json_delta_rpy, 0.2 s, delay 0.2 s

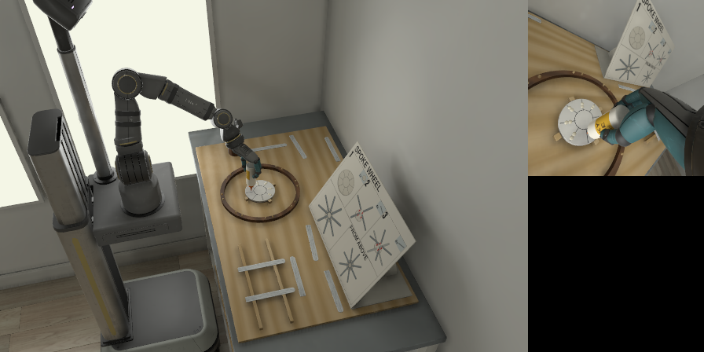R 436 -8 121, 0 0 -100, 64 -77 0, 28, tips 13 18 104, 18 59 106, 3 58 105. Base. Camera 199 -1287 1330, 16 71 -69, 97 -23 -2

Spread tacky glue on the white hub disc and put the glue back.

{"arm": {"position": {"x": -6.8, "y": -0.1, "z": 0.6}, "grip": 0.16}}
